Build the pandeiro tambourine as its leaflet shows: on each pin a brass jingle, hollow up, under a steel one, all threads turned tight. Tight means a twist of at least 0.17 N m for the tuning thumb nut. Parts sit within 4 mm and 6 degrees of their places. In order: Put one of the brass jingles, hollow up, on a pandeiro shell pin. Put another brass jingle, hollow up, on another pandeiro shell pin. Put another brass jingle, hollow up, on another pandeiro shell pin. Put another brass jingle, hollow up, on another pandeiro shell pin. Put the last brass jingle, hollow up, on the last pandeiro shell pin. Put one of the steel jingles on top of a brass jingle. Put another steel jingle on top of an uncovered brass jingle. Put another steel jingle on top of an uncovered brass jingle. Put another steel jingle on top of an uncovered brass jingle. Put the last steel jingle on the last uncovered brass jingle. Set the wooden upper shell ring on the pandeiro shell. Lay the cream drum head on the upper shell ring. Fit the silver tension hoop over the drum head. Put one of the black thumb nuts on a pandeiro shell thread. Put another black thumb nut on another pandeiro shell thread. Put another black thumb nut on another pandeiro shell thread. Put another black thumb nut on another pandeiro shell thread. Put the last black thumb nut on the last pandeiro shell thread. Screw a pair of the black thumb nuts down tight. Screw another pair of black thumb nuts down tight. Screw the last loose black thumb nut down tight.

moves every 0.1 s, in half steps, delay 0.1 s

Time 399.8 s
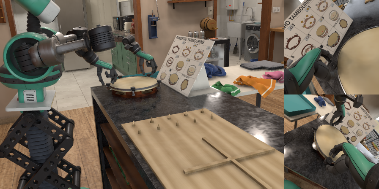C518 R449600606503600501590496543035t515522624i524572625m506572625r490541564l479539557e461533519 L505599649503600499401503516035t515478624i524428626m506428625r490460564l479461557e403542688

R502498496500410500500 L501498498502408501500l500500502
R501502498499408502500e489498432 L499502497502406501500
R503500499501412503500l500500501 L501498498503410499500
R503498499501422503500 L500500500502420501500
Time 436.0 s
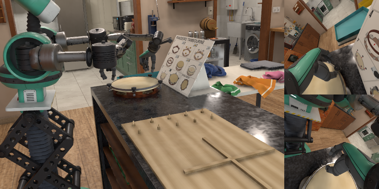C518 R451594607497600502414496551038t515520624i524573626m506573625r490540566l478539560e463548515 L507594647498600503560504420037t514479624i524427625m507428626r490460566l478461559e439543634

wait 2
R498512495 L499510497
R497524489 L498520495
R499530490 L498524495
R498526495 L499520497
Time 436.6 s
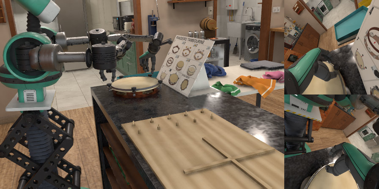C518 R451597606497600502414496551038t515520624i524573626m506573625r490540566l478539560e462550514 L507596647498600503560504420037t514479624i524427625m507428626r490460566l478461559e439544634

R498516499 L500512500
hold
hold
hold
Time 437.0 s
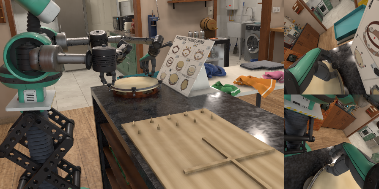C518 R451600605497600502414496551038t515520624i524573626m506573625r490540566l479539560e462552513 L507599646498600503559504420037t514479624i524427625m507428626r490460566l478461559e440546634

R499504497499500497500t500505500i500494500m500494500 L502506501t501494500i500505500m500507500
R500506496t500511500i500488500m500488500 L504510502t501488500i500511500m500512500
R500504496t500512500i500487500m500488500 Lt500488500i500511500m500513499
Rt500510500i500494500m500494500 L501502498t500493500m500506499
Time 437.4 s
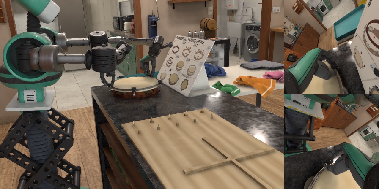C518 R451601605498600502414497551023t515527624i524565626m506565626r490540566l478539560e462552513 L508600647498600503560504420021t515472625i524435625m507436626r490460566l478461559e440547632

Rt500499500i500498500m500498499 Lt500500499i499501500
Rt501511496i499494497m500492496r500500499l500500499 Lt501487496i498506498m499507497r500500499l501500499
Rt502523490i498488495m499486493r500500497l501500497 Lt503474490i498512496m499513494r500500497l501500497
R503500499500504500500t503528488i497486494m499484492 L501500498500504500500t504466485i498517493m499517491
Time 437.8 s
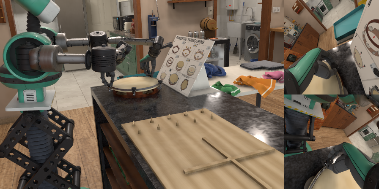C518 R451601605498600501414497551016t516531624i524560625m506564626r490540565l478539559e462552513 L508601647498600503560504420017t515470624i524437625m506438625r490460565l479461559e440547632

R502500501500518500500t501521492i498490496m499486494r500500497 L501498498500518500500r500500497l501500497e492478539
R500498500500532500500t501522492i498489497m500485494r500500497l501500498e499490470 L500498500500534500500i496518493m499517492r500500497l500500498
R500498500500542500500t501521493i498490497l501500498 L496498503500542500500l500500498
R500498500502544501500t503524491i498489497m500483493r500500497l500500498 L497498501500542500500r500500497l500500498
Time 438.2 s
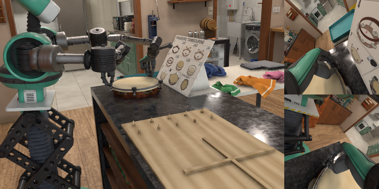C518 R451601605498600502423497564014t514532623i524558625m506564626r490540561l479539556e462551510 L508601646498600503545504411015t518468624i524437625m507440625r490460561l479461555e439543639

R501500498502530501500t505528488i498488495m499481491l500500498 L497500501500528500500t499471488i498517494m498514494l500499498
Rt508531486i497488495m498480491r500501497l500500498 Lt497468485i498519493m498514493r500499497l500499498
Ri497489495m497479490l500501498 L500500500t496468485l500499498
R502498501t509532485i497488495m497477489l500501498 Lt495468485
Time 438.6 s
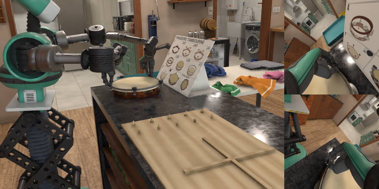C518 R451601604498600503436496576012t512533623i524556624m507564626r490540558l479540553e462550504 L508601646499600503529503404014t521468624i525437625m506442625r490460558l479460553e436540648

R502498501500504500500t509532486r500501499 L500498500500504500500r499499499l500499499
R504498502500520500500e498484487 L500498500500522500500
R504498502501534498500 L498500499500542500500
R502498501501528498500t503529487r499501499l500501499 L497500501500550500500t493469486r500499499
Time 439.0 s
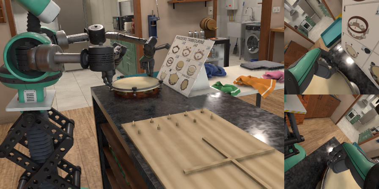C518 R451601605498600503443496582008t517535623i524555624m499562625r490541557l479540552e461549503 L508601647500600504519504402013t521467624i525437625m506442625r490459557l478459551e435539649

L496498498499548502500
Rt501529487m506478489r499501499 L498498499499532502500
Lt488470486i497520492m499511494r500499499
Rt501528487r500501499
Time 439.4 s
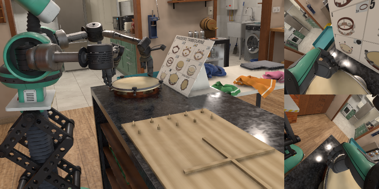C518 R451601605498600503450496586010t517535623i524554624m506564626r490542556l478541551e461547501 L508601647500600503492503400012t524467623i524436626m506443624r490458556l478458551e431536658

Rt499524490i498492497m497482492 Lt487470486
Ri497493497
Rt499518494i498495499m497487495 Lt494477491i497514495m501508496
R500496500t500506498i499498499m500495498 L498496499t496492498i499505499m501503499
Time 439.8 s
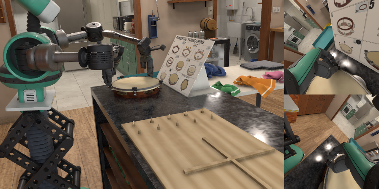C518 R451601605498600503450496587010t517534623i524555624m507564627r490543556l478541551e461547501 L508601647500600503492503400012t523466623i526437625m505443624r490457556l478458551e431536658

R502494501t501499500i501500500m502500500 L498494499t500501500i500499500m500499500
Rt501498500i500501500m502501500 Lt499501500i500499500
Rt500498500i500501500m501501500 L501494498501500498500t499502500i500499500m499498500
Rt500498500i500502499m501501499 Lt499502500i500499500m500498500
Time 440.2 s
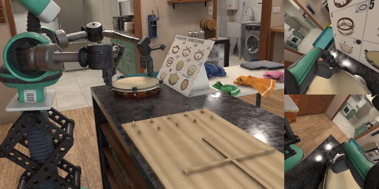C518 R451601605498600503450496587015t517532624i525556625m508567627r490543556l478541551e461547501 L508600647500600503491503400016t524469624i526434626m505441625r490457556l478458551e431536658

R498498499498496499500t500495500i500508499m501503498r500499502l500499501 L498496499500500500500t497505500i499496499m500492500r500501501l500501501
R498498499498482499500t499491500i500515500m500508498 Lt495508500i499492499m501486500r500501502l500501504
R500500500500464500500i499514501m498506499r500499505l501498505 Lt494507500i498492499m501489500r500502506l500501503
R500502500499438502500t498495501i499508501m498502500l501499504 Lt495505500i499497500m501495500r500501504l501501505
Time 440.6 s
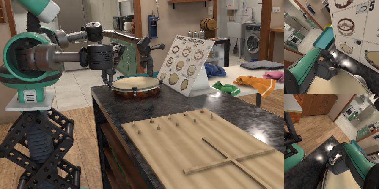C518 R451600604499600503442497582030t517525624i525568624m509573625r490542557l478541552e461547502 L508600646500600503491503400031t520475624i525428625m505431625r490458557l478460554e431536658

R500500500499422502500i499502501m498498500r500499507e508518568 Lt496502500i499502500l501501504
R499498502500444500500l500500504 Lm501500500r500500502l501501504
Rr500499503
Rr500500502l501499502 Lr500500502
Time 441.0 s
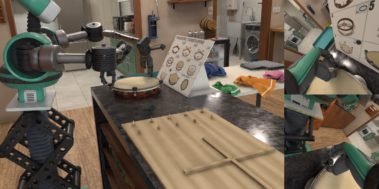C518 R451601605497600502414497551035t515522625i524572625m506572625r490541565l478539557e462551512 L508600647500600503491503400035t516478624i524428625m506428625r490459562l479461558e431536658

Rl501500501 Lr500500502l500500501
R498500499r500500501 Lr500500502
Rl500500501 Lr500500502
R501502503t500507500i500494500m500494500 L502502501t499496500i500504500m500505500r500500502
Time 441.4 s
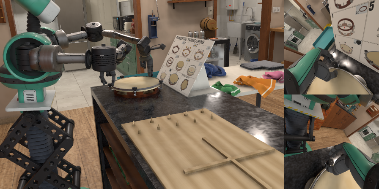C518 R451601604497600502414497551035t515522625i524572625m506572625r490540566l479539559e462551513 L508600646500600503491503400035t516478624i524428625m506428625r490459564l478461560e431536658

R504504505t500512500i500488500m500489500 L504504502t499490500i500510500m500510500
R505504503t500512500i500488500m500488500 L504504500t500497500i500501500m500501500
Rt500505498i500498499m500498499 Lt501486497i499506499m500506498r500500498l501500498
Rt501514495i499497498m499495497r500500498l500501498 Lt503476491i498511496m499510495r500500497l501500497
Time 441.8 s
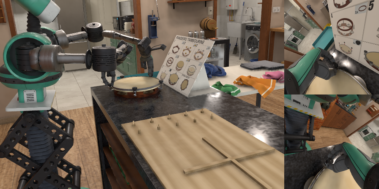C518 R452601605497600502414497551017t515530625i524561626m507564626r490540566l479539559e462551513 L508600647500600503491503400024t515472624i524433625m506434625r490459566l479461560e431537658

Rt502526488i498491495m499488493r500500497l501500497 Lt504469487i498517495m499516494r500500497
R499500502t503531486i498487495m499484492l501500497 Li498517495r500500497l501500497
Rr500500497l501501498 Lr500500497
R497498501500510500500t503529487i498488496m499482492r500500497l501501498 Lt504472488i497518494m500513495r500500497l500500498
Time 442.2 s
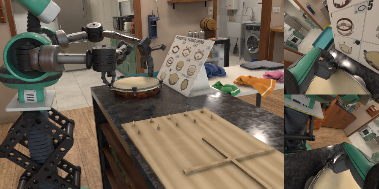C518 R452602605497600502414497551014t515534623i523560624m506565625r490540563l479539557e462551513 L508601647500600504491504400014t515466622i524435625m506438624r490460562l479461556e431537658

R498498499500526500500l500500498 Lr500500497l500500498
R500498500500540500500m500482492r500500497l500500498 Ll500500498
R503498499500546500500t505530487l500500498e496486461 Li497517494r500499497l500499498
R503498499500538500500 L500500500
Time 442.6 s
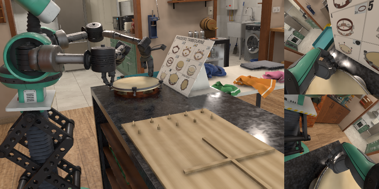C518 R451602605498600502426497568014t513533623i523559624m506566625r490540560l479540554e462551509 L508600647500600504491504400014t514466623i524436625m507439624r490460559l479461553e431537658

Rr500501497l500501498 Lt505473489i497516494m499511495l500499499
Lt504474489r499499499l500499499
Lt504475490
Rt509530487m499480491r499501499l500501499 Lr499499499l500499499
R502498501500508500500 Lr500499499
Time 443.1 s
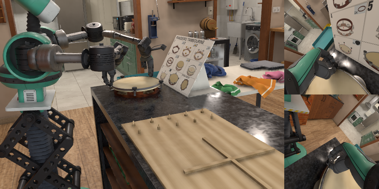C518 R451602605498600502435497576014t512533623i523559624m507566625r490541557l478541552e462549505 L509600647500600504491504400014t515466623i524435625m506438624r490458557l478459552e431537657

R502498501500520500500
R503498499501522498500r500502499
R503498499501512498500
Rt502526487m497480490
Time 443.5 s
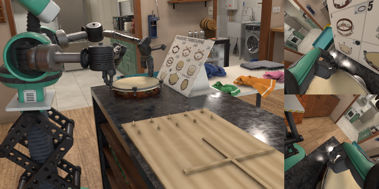C518 R451601605498600503443497582010t518536623i522557623m508566625r490542556l478542551e461548503 L509600647500600504491504400014t515466623i524435625m506438624r490458556l478458551e431537657

hold
hold
Rt500524489
Rt500513496i500496499m500489496
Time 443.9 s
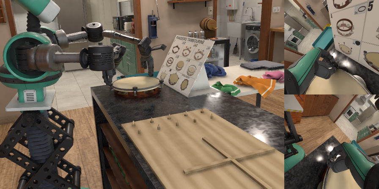C518 R451602605498600503444497583008t519537622i522556623m505565625r490543556l478542551e461548503 L509600647500600504491504400014t515466623i524435625m506438624r490458556l478458551e431537657

R505494503t500500501i500501500m501500500
R504492502500500500500t500499500m500501500
Rt500500499i500502500m500502500
Rt500499499i500502500m500502500
Rt499499499i500503500m500502500
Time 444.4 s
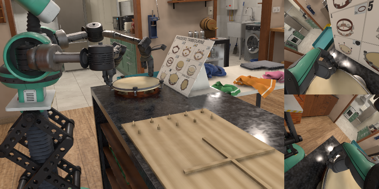C518 R451601605498600503444497583014t519534623i522558623m505568625r490543556l478542551e461548503 L509600647500600504491504400014t515466623i524435625m506438624r490458556l478458551e431537658

R500500500500490500500t498489501i500511501m500506500r500498504l500499503
R500500500500474500500t496487501i500514502m500505500r500499503
R500500500500456500500t497490501i501510501m501502500r500498507l501498506e505510532
R500500500500436500500m501499500r500499504l500499503
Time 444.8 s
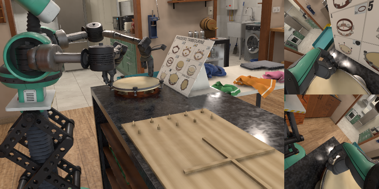C518 R452601605498600502437497577030t517526624i523568625m505573625r490542559l478541553e462549505 L509600647500600504491504400014t515466623i524435625m506438624r490458556l478458551e431537658

R497500501500442500500i501500500r500500504l500500503
R497498501500470500500r500500502l500500502
Rr500500502
Rr500500502
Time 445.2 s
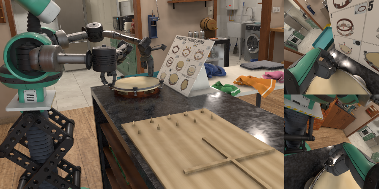C518 R452601605497600502414496550036t516521624i524572625m506572625r490541563l478540557e462551513 L509600647500600503491503400014t515466623i524435625m506439624r490458556l478458551e431537658

R498500499r500500502l501500501
Rr500499501
Rr500499501
R498500499l500499501
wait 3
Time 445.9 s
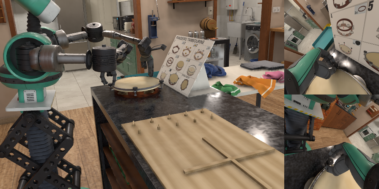C518 R452601605497600502414497550036t516521624i524572625m506572625r490540566l478539560e462551514 L509600647500600504491504400014t515466623i524435625m506438624r490458556l478458551e431537658

R502502501t499505500i500495500m500494500
R505504503t499510500i500490500m500488500
Rt500511500i500489500m500488499
Rt500510500i500496500m500494499
R500500500t500498500i500495500m500500499
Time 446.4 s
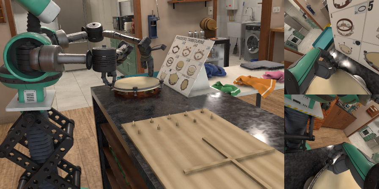C518 R452601606497600502414496550019t515529624i524563625m507563626r490540566l478539560e462552514 L509600647500600504491504400014t515466623i524435625m506439624r490458556l478458551e431537658

Rt500505498i499498499m499495498r500500499
R500500500500502500500t502518493i498491497m499488495r500500497l501501498
R500500500500506500500t503529488i498488495m499483493
R500498500500518500500t502523492i499491497m500487495r500500497l501500497
R500498500500532500500t502523492i498490497m499485494r500500497l501500497e499488470
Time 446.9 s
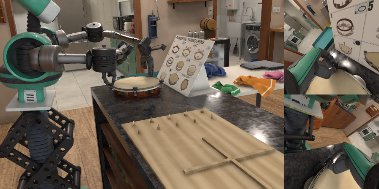C518 R452602606497600502415497552015t515531623i523560625m506563625r490540564l479540558e462552514 L509600647500600504491504400014t515466623i524435625m506438624r490458556l478458551e431537658

R500498500500542500500t503526490i498489496m499483493r500500497
R500498500500544500500t504530487i498488495m499481491r500500497l500500498
R502498501501530498500t506531486i498487495m499480490r500500497l500500498
Rt508531486i497489495l500500498
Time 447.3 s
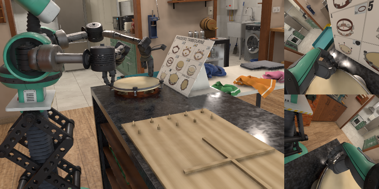C518 R452601606497600502432497573014t512532623i524558624m508564626r490540561l479539555e462550507 L509600647500600504491504400014t515466623i524435625m506438624r490458556l478458551e431537658

Rt509531486m496479489r500501497l500501498
hold
Rt507524491i499492497m498483493r500501499 Lt502481493i498514496m500508497
Rt502508498i500497499m502494498r500500501 Lt501494498i499505499m500503499
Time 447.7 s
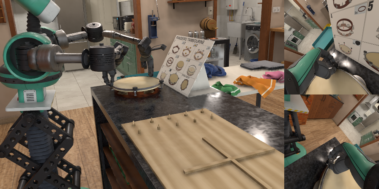C518 R452602606498600502435497576014t512532623i523558624m504564626r490541557l479540552e462549506 L509600647500600504491504400014t515466623i524435625m506438624r490458556l478458551e431537658

Rt499499500i500499500m503501501r500499501l500499501 Lt500501500i500499500m500499500
Rt499499500i499501500m502501500r500499501 Lt500501500i500499500m500499500
Rt499498500i499501500m501502500 L498500499t500501500i500498500m500499500
R503500499i500502499m501502499 Lt500502500i500498500m500498500
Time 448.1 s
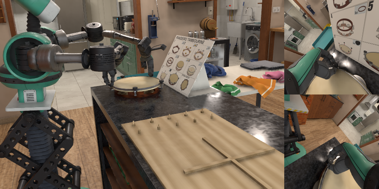C518 R452601606498600503435497576018t511530624i524560625m507566627r491540558l478539553e462549506 L508600647500600504491504400019t515468623i524432626m506436625r490458556l478458551e431537658

Rt500495500i500506500m501505499r500500501l500500501 Lt500507500i499495499m500494499r500501501l500501501
Rt502492500i500512500m500508499r500500503l501500503 Lt500510500i499492499m500492500r500503503
Rt503493500i500513500m499506499r500500503l501500504 Lt500508501i500495500r500502506l501502505
Ri500507501m499502500r500499503 Lt500505501i500499500l501501504
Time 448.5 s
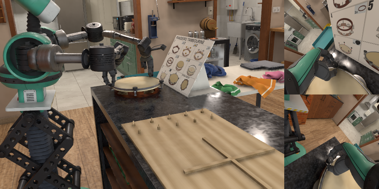C518 R452601606498600503436497576032t512524624i524569625m508573625r491540560l479539555e462549505 L508600647500600503491503400033t515475623i523426625m506430624r490460558l478459552e431537658

Rt502498501r500500502l500500503 Li500502501m500499501l501502504
Ri500499501m499499500r500500502 Li500502500r500500502l501501503
Rl500500502 Lr500500502
Rr500500502 Lr500500502l500500502
Lr500500502
Lr500500502
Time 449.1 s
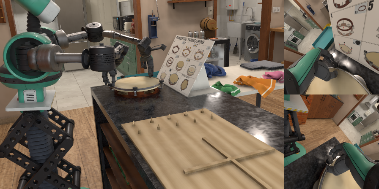C518 R452601606498600503436497576037t514521625i524573626m506573625r491539565l479539559e462549505 L508600647500600503491503400036t515479624i523427625m506428625r490460564l479462558e431537658

R500500500500502500500r499501501 L500496500l500499501
R500500500500514500500t501500500 L501478498
R498498499500528500500t501500499 L500460496e497476496
R498498499500546500500 L504452484500504500500
R498498499502562501500e492458468 L508454468500510500500
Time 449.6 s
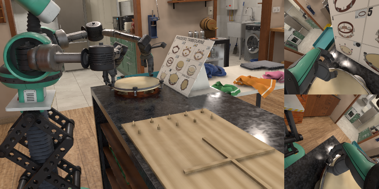C518 R452601606499600502444497583037t515521624i524573626m506573625r490540566l479539560e461548503 L509596646500600503491503400036t515479624i524427625m506428625r490460566l478461559e431534657

R500498500502570501500 L517466445500516500500
R500498500500572500500t500500501 L524482424500520500500
R498498499500574500500e495472488 L529494406500524500500
R498496499503574499500e499498497 L531500398500526500500e522502432
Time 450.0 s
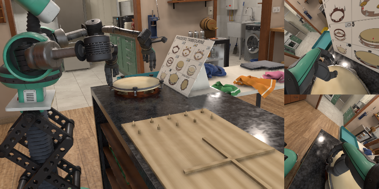C518 R452601606500600503490497599037t515521624i524573626m506573625r490540566l479539560e460538498 L512589635501600503481503402036t515479624i524427625m506428625r490460566l478461559e433532651

R500498500503572499500 L531508398500526500500e521508429
R500496500500568500500 L531514403501526498500e519514428
R499498502500556500500 L524522424501520498500e511516442
R501498503501538498500 L515518451499514497500
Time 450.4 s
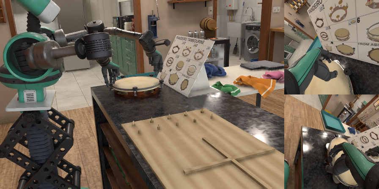C518 R452601605501600503541497591037t515521625i524573626m506573625r490540566l479539560e460537499 L519591614501600503462503407036t515479624i524427625m506428625r490460566l478461559e438534636

R499498502500520500500 L508510477
L502504492500502500500
R500500500
hold
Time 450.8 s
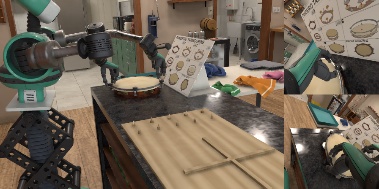C518 R452600606502600503557496582037t515521625i524573626m506573625r490540566l479539560e461538503 L521593607501600503456504410036t515479624i524427625m506428625r490460566l478461559e439536630

hold
hold
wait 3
L503508499
L503520499498500499500
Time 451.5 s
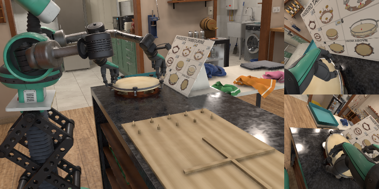C518 R452601606502600503556497582037t515521625i524573626m506573625r490540566l479539560e461538503 L521593607501600504456504410036t515479624i524427625m506428625r490460566l478461559e439536630

L503524499e504524502
L502522501e503524504
L500512500e502514501
hold
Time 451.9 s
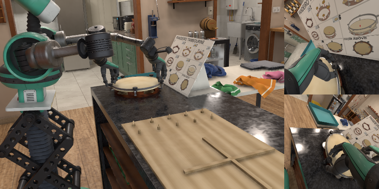C518 R452601606502600503556497582037t515521625i524573626m506573625r490540566l479539560e461538503 L522598607502600503456503410036t515479624i524427625m506428625r490460566l478461559e440539630

hold
hold
R496502503t500504500i500496500m500497500 L500502500t500498500i500502500m500503500
R495504504500502500500t500509500i500490500m500492500 L500504500t500492500i500508500m500509500
R498502504t500512500i500488500m500488500 Lt500488500i500511500m500511500
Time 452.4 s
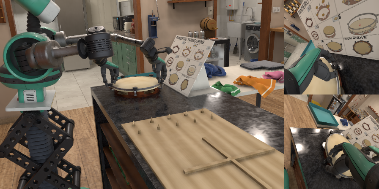C518 R452601606502600503556497582036t515521625i524572626m506572625r490540566l479539560e461538503 L522598607502600503456503410036t515478624i524428625m506428625r490460566l478461559e440540630

Rt500505499i499497499m500498499 Lt500499500i500501500m500501500
Rt500501500i500497500m500499500 Lt500494499i500502500m500503499r500500499l500500499
Rt500504499i499496499m500497499 Lt501490497i499504499m500505498r500500497l501500497
Rt500510498i499493499m500494499r500500498l500500498 Lt501485496i499508498m500508497
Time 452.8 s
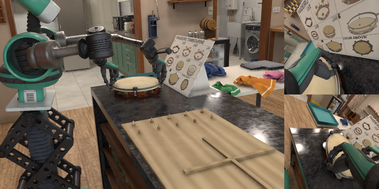C518 R452601606502600503557497582020t515529625i524564626m506566625r490540566l479539560e461538504 L522599607502600503456503410020t515470624i524434625m506436625r490460565l478461559e440540630

Rt501513496i499492498m500493498r500500497 Lr500500497l501499497
Rt501510497i499494498m500494498l501500497 Lm500507498r500500497l501500498
Rr500500497 Ll500500498
Ri499494498r500500497l501501498 Lr500500497l500500498
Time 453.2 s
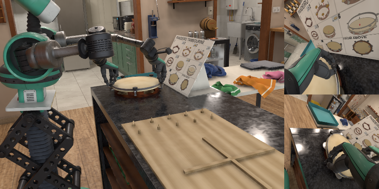C518 R452601606502600503557497582017t515531624i524562626m506564625r490540563l479539557e461538504 L522599607502600503456503410017t515469624i523437625m506437625r490460561l479460555e440540630

Rl500500498 Ll500500498
Rr500500497l500500498 Lr500499497l500499498
hold
R500498500r500501497l500501498
Lr500499499l500499498
hold
Rr500501499l500501498
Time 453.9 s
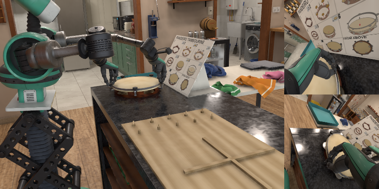C518 R452601606502600503557497582017t515531624i524562625m506564625r490541558l478541553e461538504 L522599607502600503456503410017t515469624i523437625m506437625r490459557l478459551e440540630

L498500499500510500500r499499499
L498500499500526500500
Rr500501499 L500500500500552500500
L500500500500580500500
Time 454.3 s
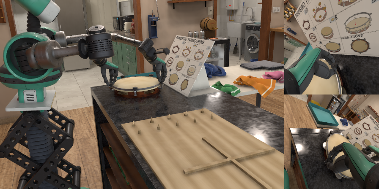C518 R452601606502600503557497582017t515531624i524562625m506564625r490541557l478542551e461538504 L522599607502600503445503417017t516468624i523436625m506437625r490458556l478458551e439540634

L497500501500596500500e470484600
L497500501500602500500
L498500499499602502500
L498500499497600501500e469510565
